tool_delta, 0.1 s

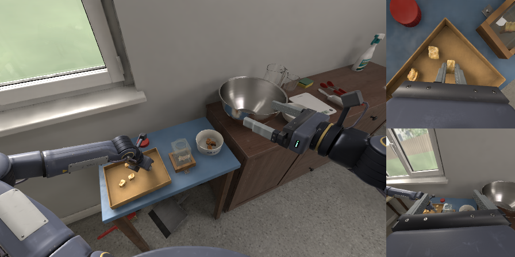R 174 280 333, -64 16 75, 76 8 64, 110. L -210 685 440, 13 95 28, 91 0 -41, 19. Base. Camera 707, 0 71 71, 100 0 0

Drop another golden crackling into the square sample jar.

R500500500500500500500 L505500484500500500490 B500500500
